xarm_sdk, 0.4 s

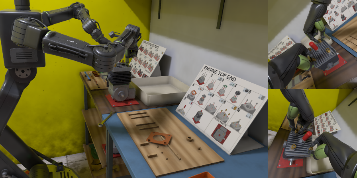R 530 -33 241, -2 9 -100, 36 93 8, 3, tips 15 35 124, 15 61 126, 6 45 63, -10 43 56, -22 41 51. L 459 40 242, 7 -6 -100, -99 9 -7, 2, tips 15 -35 124, 16 -60 126, 7 -45 63, -10 -43 56, -22 -42 51. Base. Camera 112 -1225 559, 34 87 -35, 94 -35 4
right.set_servo_cartesian([530.5, -32.6, 241.4, 175.6, -2.7, 158.9])
right.set_gripper_position(23)
right.move_thumb(14.6, 35.3, 124.2)
right.move_index(15.4, 60.7, 126.4)
right.move_middle(6.2, 45.1, 63.1)
right.move_ring(-10.1, 43.2, 55.7)
right.move_little(-21.8, 41.5, 50.7)
left.set_servo_cartesian([459.2, 39.7, 242.2, -175.9, -2.9, -95.4])
left.set_gripper_position(20)
left.move_thumb(15.0, -34.9, 124.2)
left.move_index(15.7, -59.9, 126.1)
left.move_middle(6.6, -44.5, 62.6)
left.move_ring(-9.9, -42.7, 56.0)
left.move_little(-21.7, -41.6, 50.7)
base.move(0.0, 0.0, 0.0)

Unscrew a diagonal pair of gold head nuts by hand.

right.set_servo_cartesian([528.5, -32.1, 242.0, 175.6, -3.0, 131.1])
right.set_gripper_position(63)
right.move_thumb(14.6, 31.6, 124.0)
right.move_index(15.5, 63.1, 125.0)
right.move_middle(6.1, 45.2, 63.1)
right.move_ring(-10.2, 43.5, 55.4)
right.move_little(-21.5, 41.5, 50.7)
left.set_servo_cartesian([458.3, 39.5, 241.3, -173.7, -3.1, -123.8])
left.set_gripper_position(65)
left.move_thumb(15.2, -31.3, 124.1)
left.move_index(15.7, -63.5, 126.0)
left.move_middle(6.5, -44.5, 62.4)
left.move_ring(-10.4, -42.2, 56.6)
left.move_little(-21.3, -41.7, 50.6)
